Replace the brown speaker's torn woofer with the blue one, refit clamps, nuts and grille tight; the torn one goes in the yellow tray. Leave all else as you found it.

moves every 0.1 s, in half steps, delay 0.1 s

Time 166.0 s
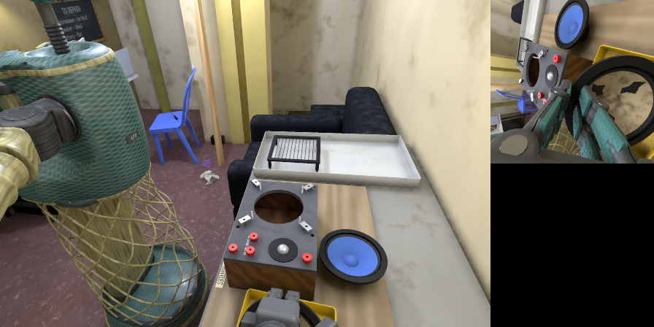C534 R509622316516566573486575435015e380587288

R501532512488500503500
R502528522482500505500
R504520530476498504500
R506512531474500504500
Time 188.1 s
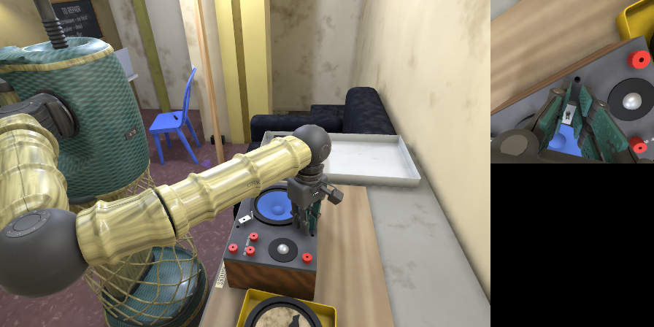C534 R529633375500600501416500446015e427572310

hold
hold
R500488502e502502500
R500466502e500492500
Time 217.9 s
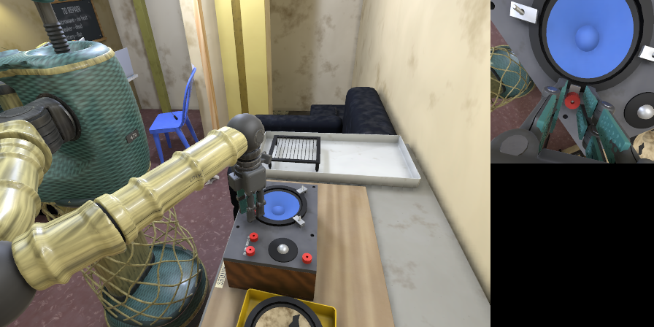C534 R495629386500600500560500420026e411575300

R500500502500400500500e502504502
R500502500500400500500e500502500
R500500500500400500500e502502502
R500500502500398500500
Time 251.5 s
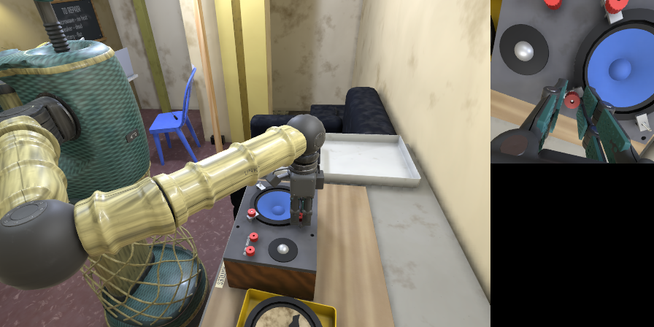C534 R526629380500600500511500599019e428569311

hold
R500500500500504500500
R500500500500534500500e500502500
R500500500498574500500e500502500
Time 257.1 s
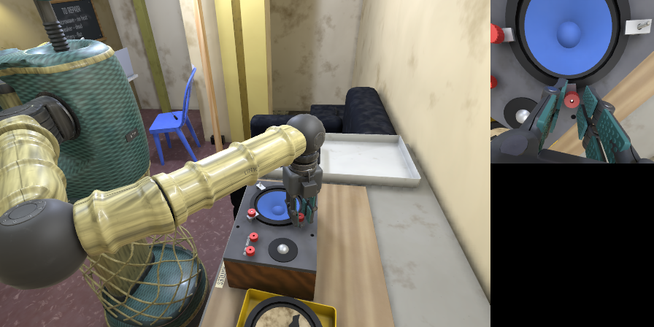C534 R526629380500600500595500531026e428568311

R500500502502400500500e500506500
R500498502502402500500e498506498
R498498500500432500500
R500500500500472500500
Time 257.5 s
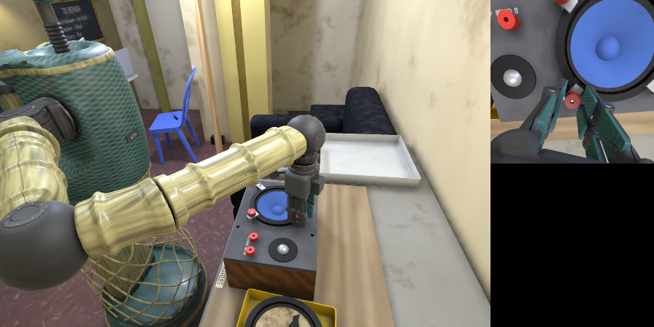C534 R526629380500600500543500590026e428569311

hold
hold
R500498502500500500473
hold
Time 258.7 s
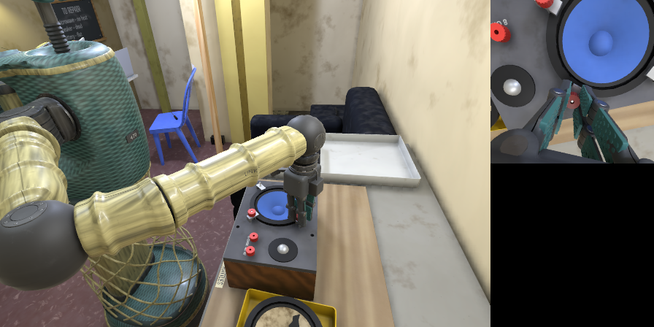C534 R526629380500600500581500559015e428569311

R500498500498602500500e500498500
R500498500498602500500
R500498500498600500500e502494502
R500498500498600500500e500498500
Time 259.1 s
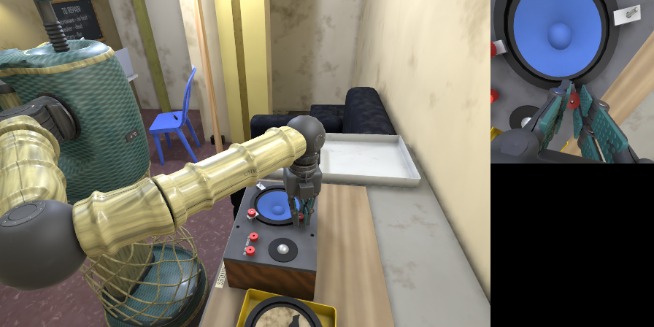C534 R526629380500600501600500497015e428568311

R500498500498602500500e500498500
R500498500498600500500e506494504
R500498500498600500500e502494502
R500498500498600500500e502492502
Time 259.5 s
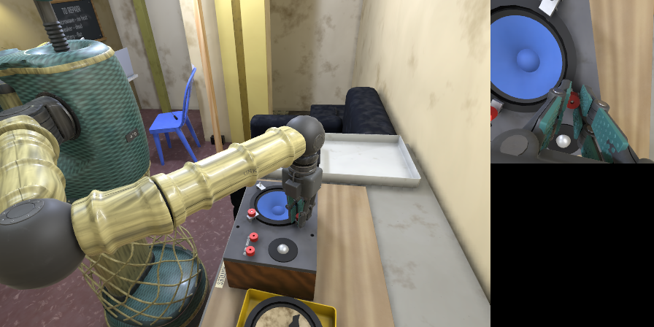C534 R526629380500600501571500429015e427567311

R500498500498602500500e506496504
R500498500498602500500
R500498500498600500500e506494504
R500498500498602502500e506498504
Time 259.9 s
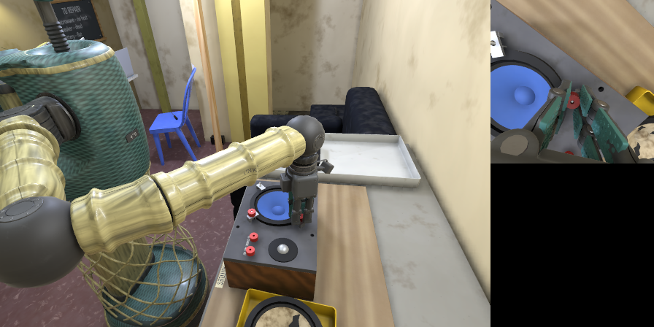C534 R526629380500600500494500400015e427566311

R500498500498602500500
R500498500498600500500e502494502
R500498500498600500500
R500498500498600500500e502494502
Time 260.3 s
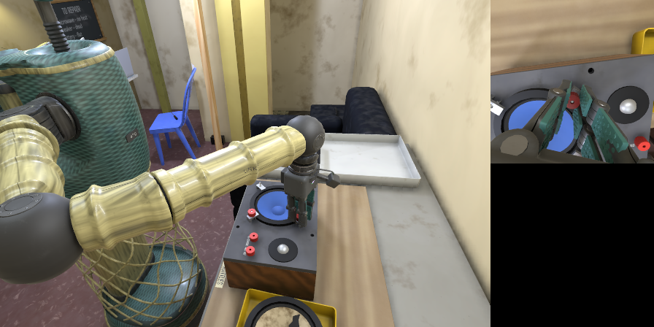C534 R526629380500600500427500432015e427565311

R500498500498600500500e500498500
R500498500498602500500
R500498500498600500500e502492502
R500498500498602500500e502496502
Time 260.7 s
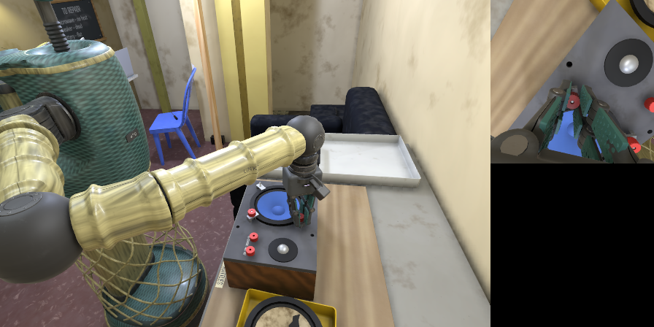C534 R526629380500600500400500500015e427564311

R500498500498602500500e502494502
R500498500498578502500
R500498500498538502500
hold
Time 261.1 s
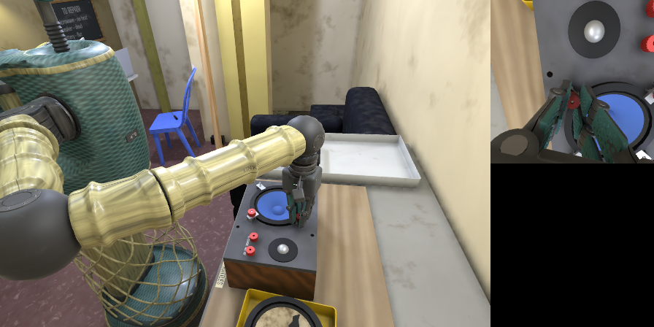C534 R526629380500600500418500557015e428563311

hold
R500498500498484500511e504504502
R500498500498464500500
R500498500500436500500e500502500
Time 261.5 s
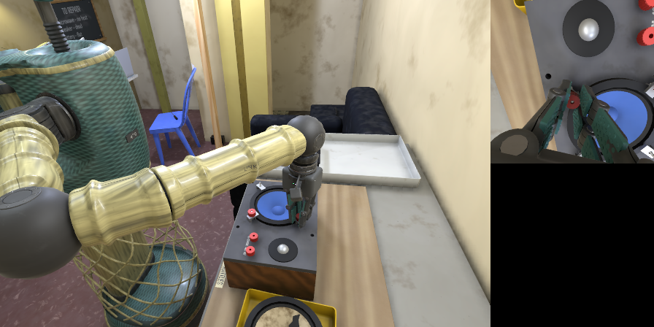C534 R526629380500600500418500557020e428563311

R500500502500412500500e498508498
R500500502500400502500
R500500502500398502500e504506502
R500500502500398500500
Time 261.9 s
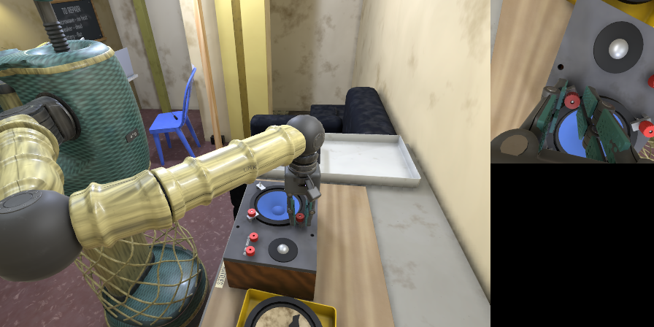C534 R526629379500600500400500501026e428564311

R500500500500398500500e498508498
R500498500500400500500
R498500502502400502500e498508498
R500500502502400502500
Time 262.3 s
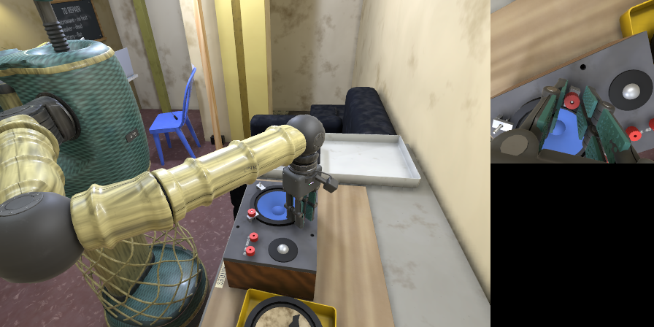C534 R526629379500600499427500432026e428565311

R500500500500400500500e498508498
R500498500500398500500
R500500502500398500500e500504500
R500498502500398500500e500506500
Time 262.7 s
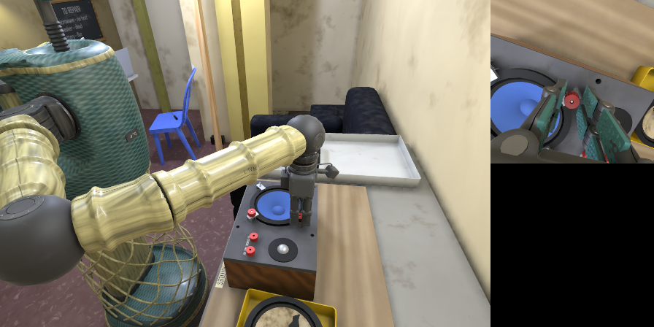C534 R526629379500600500493500400026e428566311

R500500502500400500500e498508498
R500498500500400500500e498504498
R500500500500398502500
R500502502500400502500e500506500
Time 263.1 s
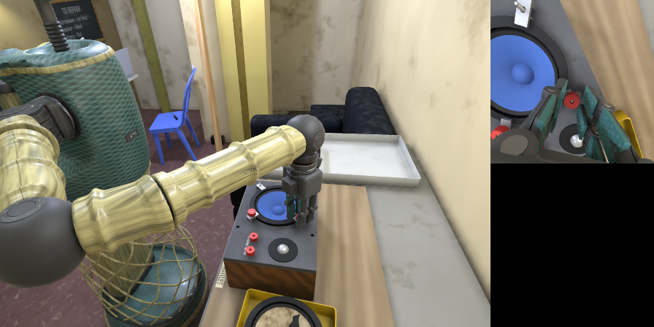C534 R526629380500600500563500423026e428567311

R500498502500400500500
R500500500500400500500e500506500
R500498500502400500500
R500500502502398500500e498506498
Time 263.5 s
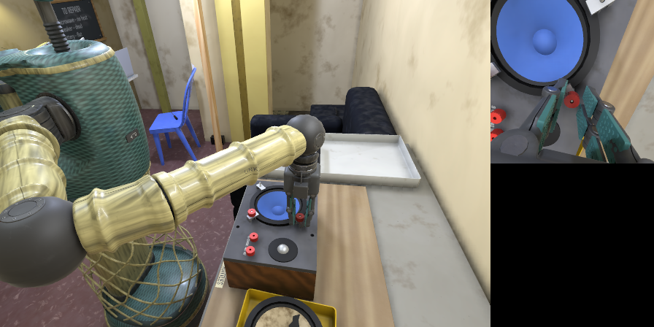C534 R526629379500600499599500487026e428567311

R500498502500400500500e498506498
R498500502500400500500e504506502
R500500500500402502500
R500498500500432500500e500502500
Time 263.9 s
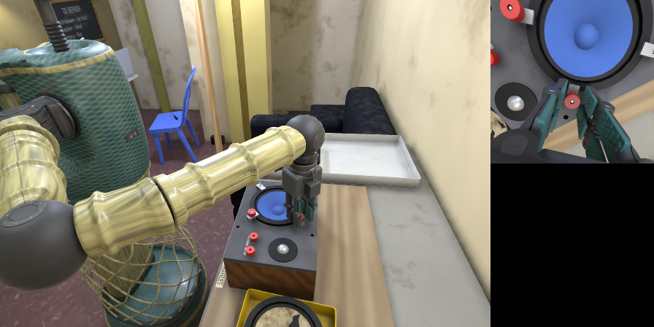C534 R526629380500600500581500558026e428569311

R500500502500472500500
hold
hold
R500500500500502500473
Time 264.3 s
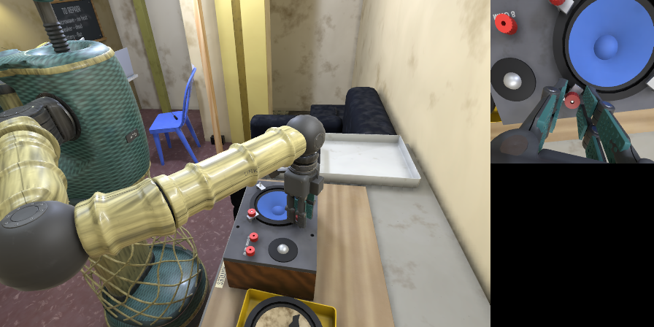C534 R526629380500600500560501580026e428569311

hold
hold
hold
R500498502500502500500
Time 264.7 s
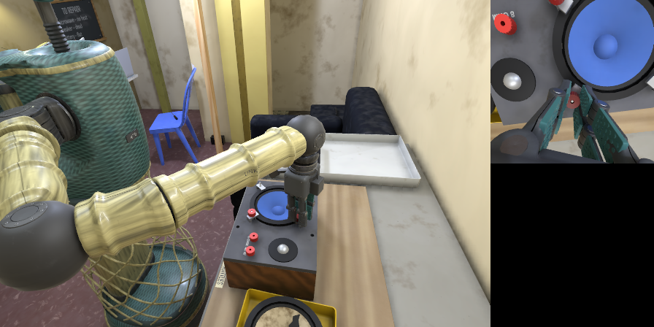C534 R526629380500600500560500580016e428569311

R500498502500534500500
R500498502500574500500e500498500
R500498500498596500500
R500498500498600500500e500500500
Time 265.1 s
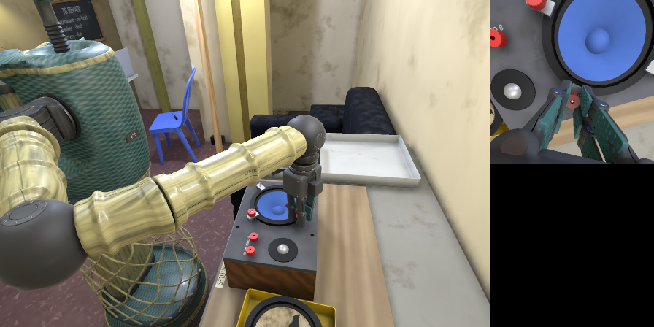C534 R526629380500600500579500561015e428568311

R500498502498600500500
R500498502498602500500e500500500
R500498502498602500500
R500498500498602500500e500498500
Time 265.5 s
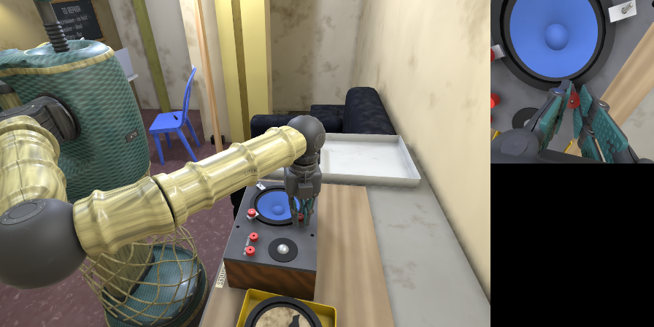C534 R526629380500600500598500481015e428568311

R500498500498602500500
R500498500498600500500e502496502
R500498500498600500500
R500498500498602498500e500498500
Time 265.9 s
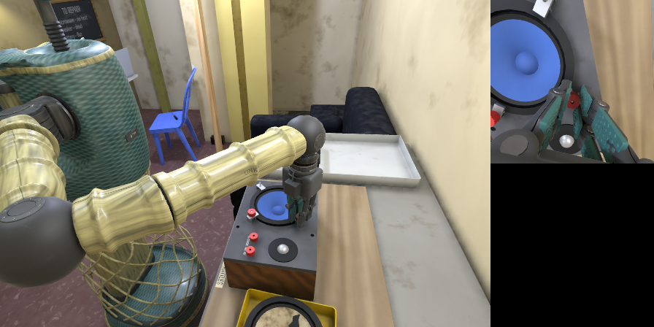C534 R526629380499600500566500425015e428567311

R500498500498602500500
R500498500498602500500e500498500
R500498500498602500500
R500498500498600500500e502494502
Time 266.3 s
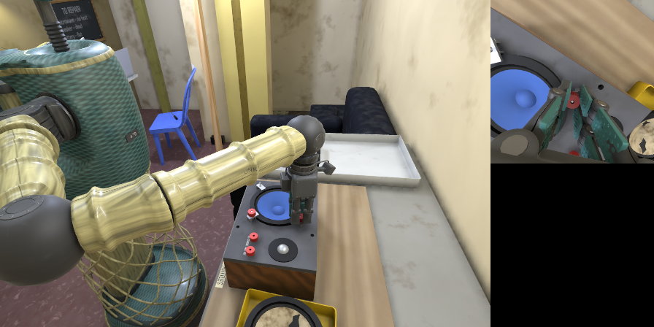C534 R526629380500600500496500400015e428567311

R500498500498600500500e502494502
R500498500498600500500e502494502
R500498500498602500500e500496500
R500498500498602500500
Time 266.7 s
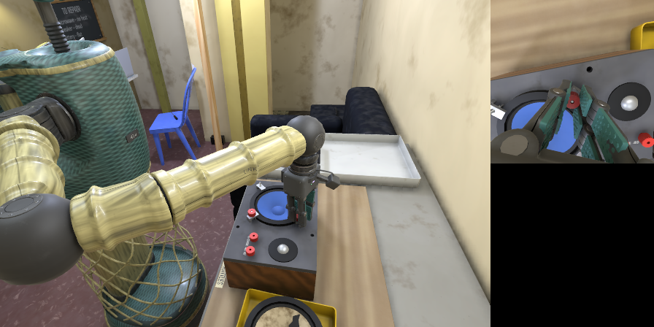C534 R526629380500600501429500430015e427565311

R500498500498602500500e502492502
R500498500498600500500e502496502
R500498500498600500500e502494502
R500498500498600500500e502492502
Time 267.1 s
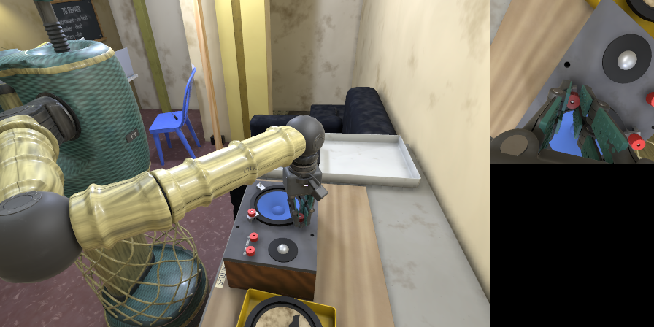C534 R526629380500600500400500497015e427565311

R500498500498570500500
hold
R500498500500508500500
hold
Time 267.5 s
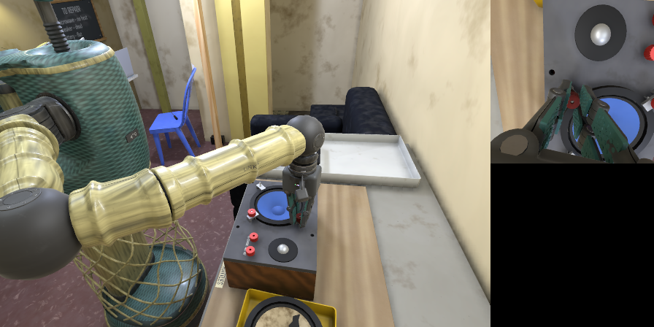C534 R526629380500600500410500544015e428563311

R500498500500504500511
hold
hold
hold
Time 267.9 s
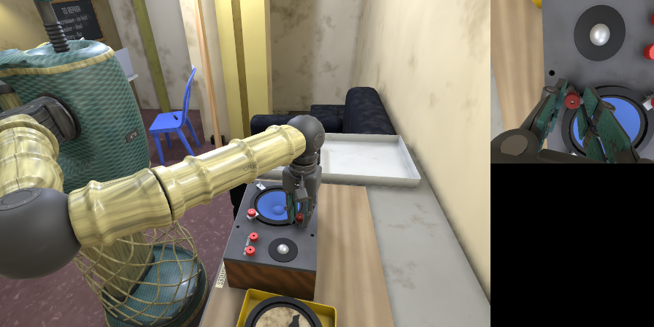C534 R526629379500600500411500545027e428563311

hold
R500482502
R498462502500496500500e498488500
R490458499500468500503e492488495
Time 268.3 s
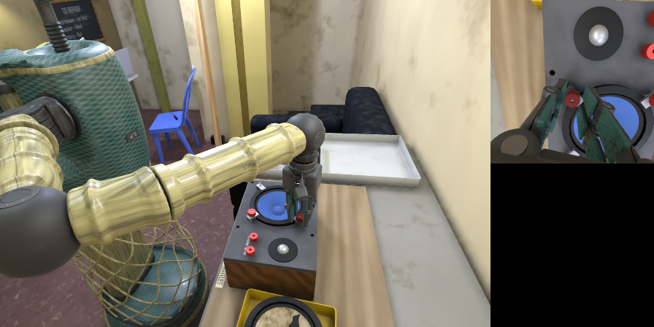C534 R526625379500600500410500544027e427562311

R480474495500430502500e485496489
R473486490500406502500e479500484
R469496488500398500500e473504480
R467498490502396500500e473508480
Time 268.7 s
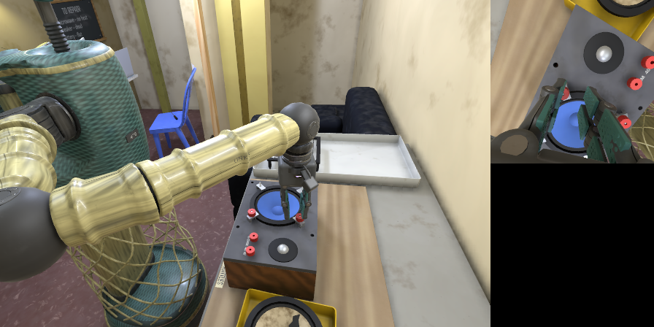C534 R522621378500600499400500493030e424561309

R467498490502398502500e475508482
R467500490500396502500e471506480
R467500488500396500500e473506482
R467500490500396500500e469506480
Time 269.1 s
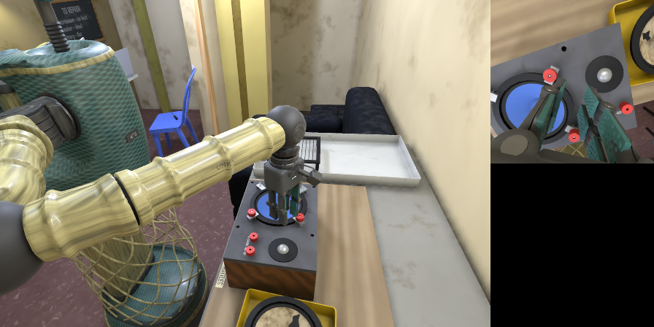C534 R515621375500600500434500425030e418563304

R465500487500396502500e471508482
R467498490500396502500e473504484
R467500490500396502500e473506484
R467498490500396500500e471504484
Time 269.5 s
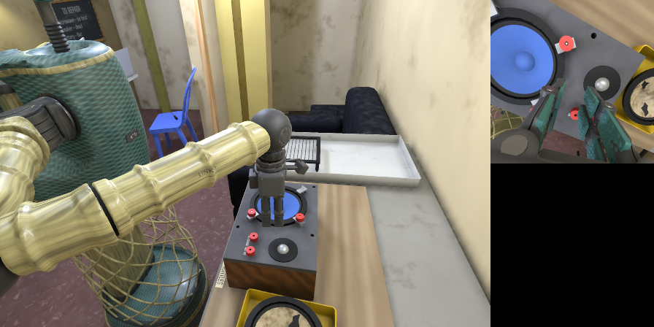C534 R506621372500600500515500401030e410564300

R467500488502396500500e469504484
R467500488502396502500e473508486
R467502490500396502500e473506486
R471506490500400500500e473510486
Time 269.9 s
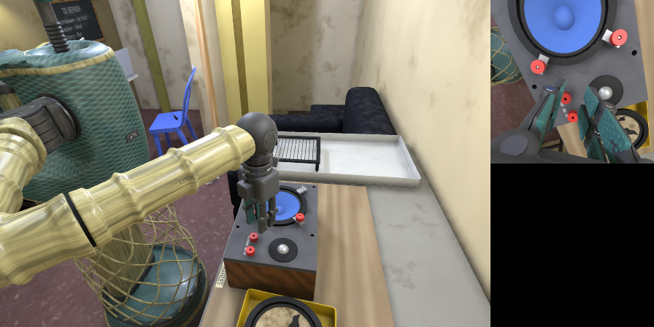C534 R500622370500600500574500433030e405565297

R478518494500422500500e479514488
R486526497500448500500
R494518500500474500500
hold
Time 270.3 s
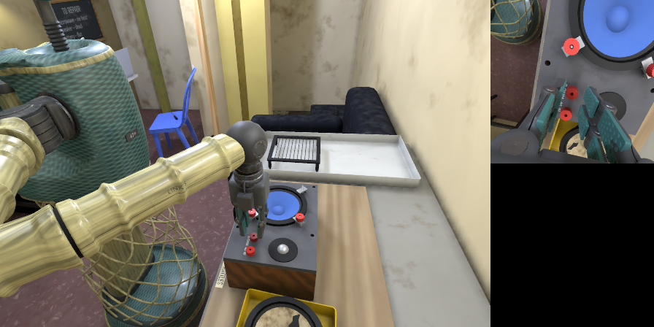C534 R496626368500600500597500477030e401568295

hold
hold
R500512500
R500524500
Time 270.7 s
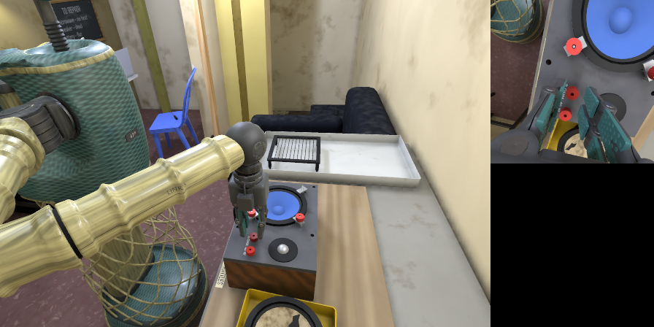C534 R496626368500600500598500478030e401568294

R500530500
R500528500
R500520502
R500510502e504512502
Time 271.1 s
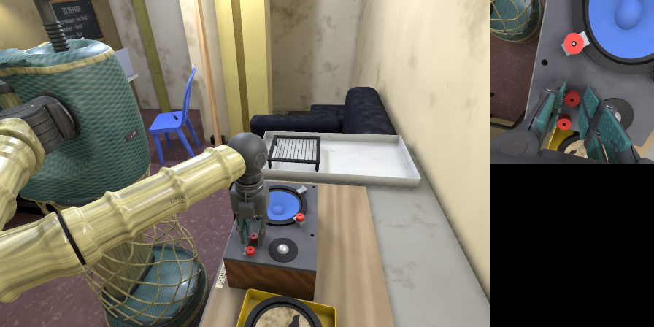C534 R496632368500600500598500478030e401569294

R500504502
R500502500
hold
R500500500500500500470
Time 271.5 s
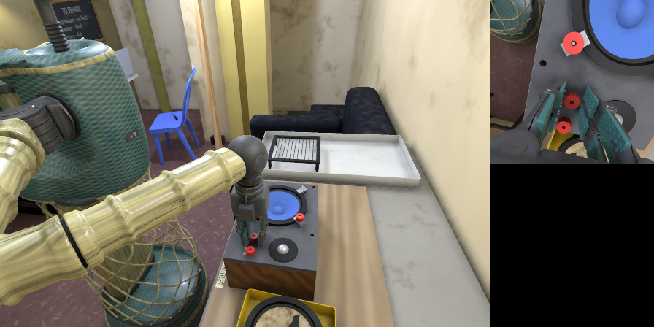C534 R496633368500600500598500478030e401571294

hold
R500498502
hold
hold
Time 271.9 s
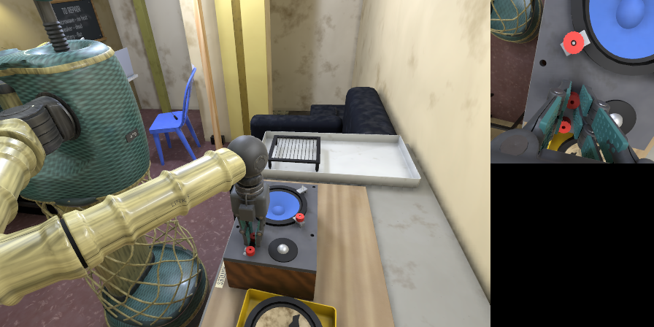C534 R496633368500600500598500478015e401571294

hold
R500478502500496500500
R504456506500484500500
R522446526500454500500e531478516
R542452551500422502500e560482530
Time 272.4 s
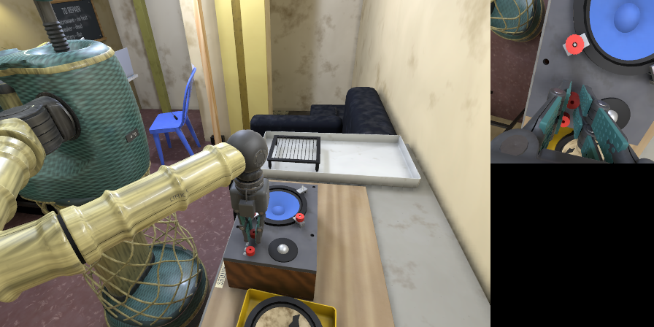C534 R496628368500600500599500483015e401568295

R561466569500402502500e579488542
R568480579500396500500e590494553
R568494581500394500500e592500559
R568498579500396498500e586502560
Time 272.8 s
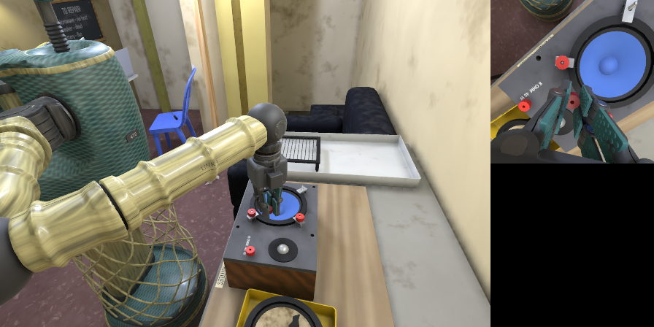C534 R508621382499600500588501548015e417566303

R570500581502394498500e584504564
R570500581502394498500e581504568
R568500579502396498500e577504570
R563506575500402498500e565504565
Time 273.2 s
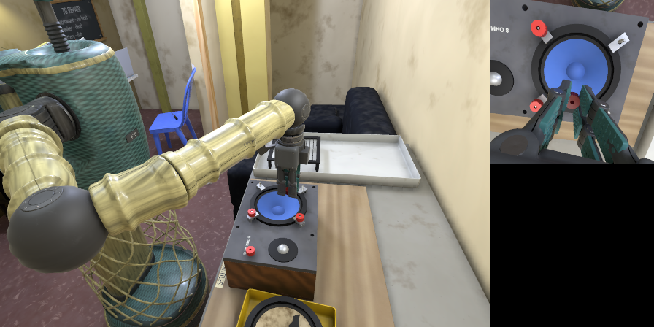C534 R523620399499600500528501596015e435566317

R546518556500426498500e545512547
R528528532500454498500e526518528
R511518511502478498500
hold
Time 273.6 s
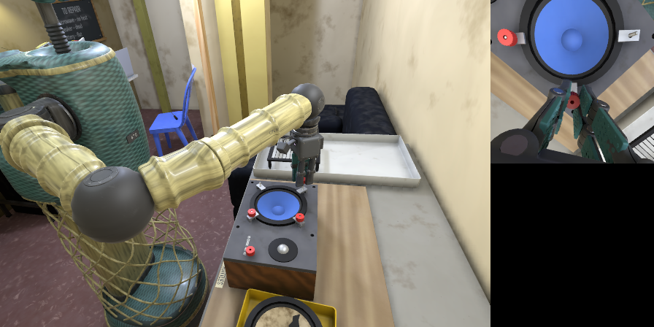C534 R533624411500600499473501596015e446568328

R498500500
hold
hold
R500502500
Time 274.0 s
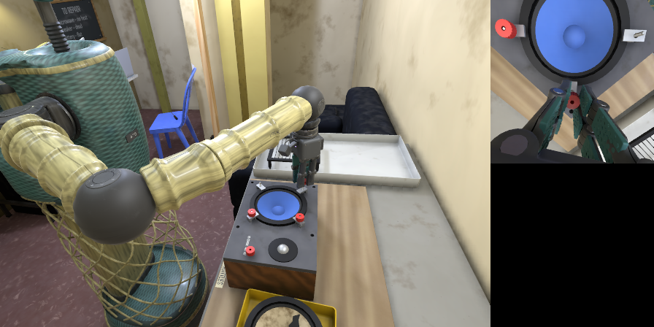C534 R533625411500600500470500595015e446569328

R498502502
R498506502
R500508500
R500510500
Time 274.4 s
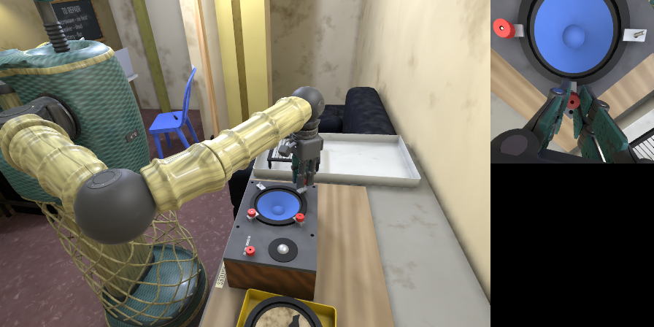C534 R533625411500600500470500595015e446569328

R500508500
R500512502
R500510502
R500510502
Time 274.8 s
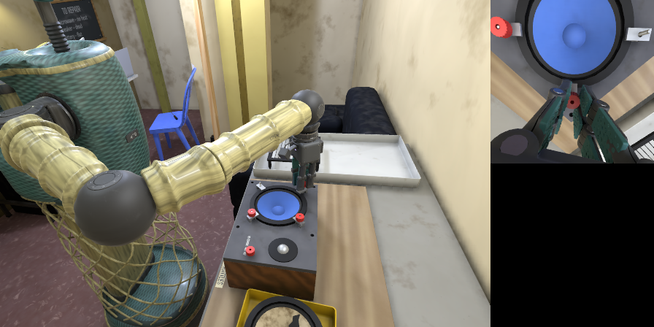C534 R533627411500600500470500595015e446570328

R500508502
R500506502
R500502502
hold
hold
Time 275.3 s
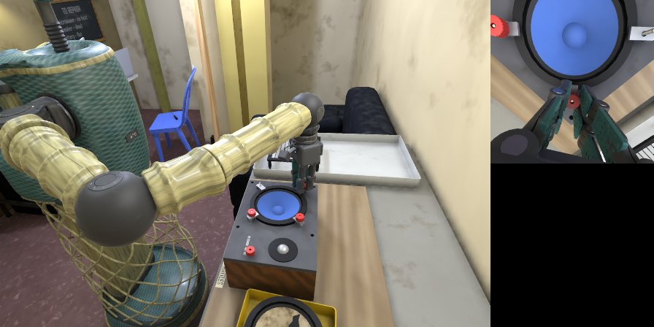C534 R533629411500600500470500595015e446570328

R500502502500542500500e500506500
R500502502500582500500e500506500
R500502502500598500500e500502500
R500502502500602500500e500496500
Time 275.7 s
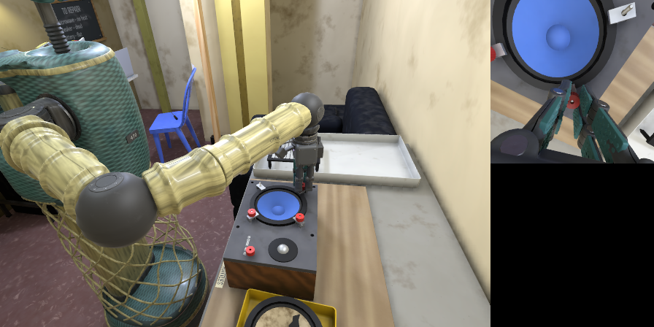C534 R533629411500600500508500600015e446571328

R500502502500602500500e500496500
R500502502500600500500e500498500
R500502502500602500500e500500500
R500502502500602500500e500500500
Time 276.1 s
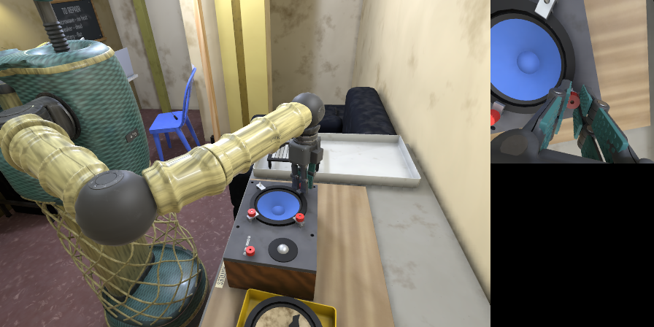C534 R533629411500600500574501567015e446570328

R500502502500602500500e500500500
R500502502498600498500e500500500
R500502502498600498500
R500502502498602500500e502498502
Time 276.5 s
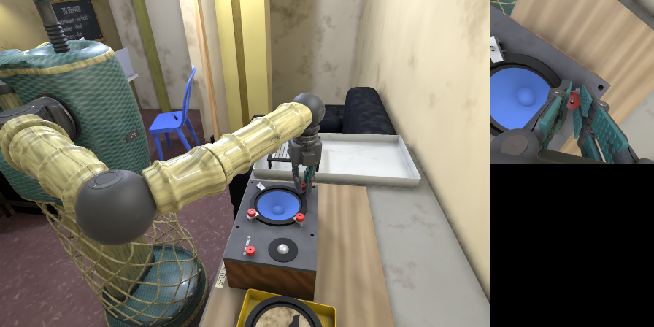C534 R533629411500600500600500497015e446570328

R500502502498600500500e500502500
R500502502500600500500e500498500
R500502502498602500500e502496502
R500502502498602500500e502498502
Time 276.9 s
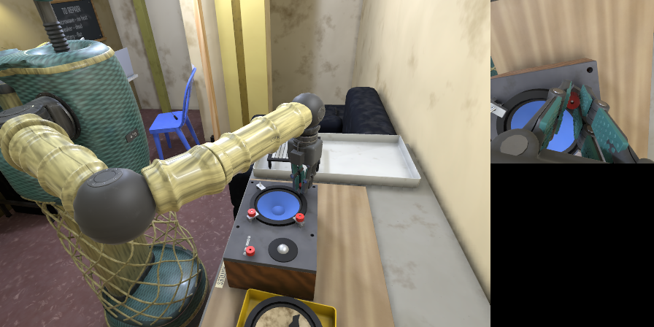C534 R533629411500600500571500430015e446569328

R500502502498602500500e502498502
R500502502498602500500e502496502
R500502502498602500500e502496502
R500502502498600500500e502498502
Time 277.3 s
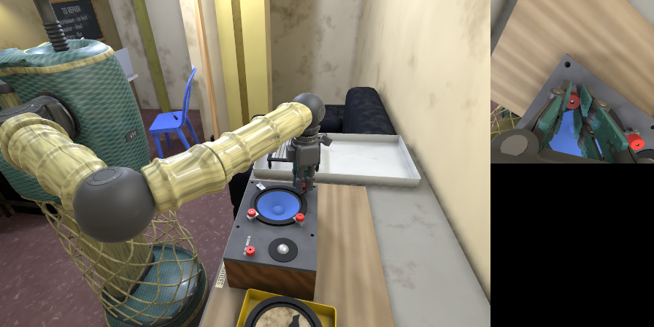C534 R533629411499600500503500400015e446568328

R500502502498600500500
R500502502498600500500e502496502
R500502502498602500500
R500502502498602500500e504496504
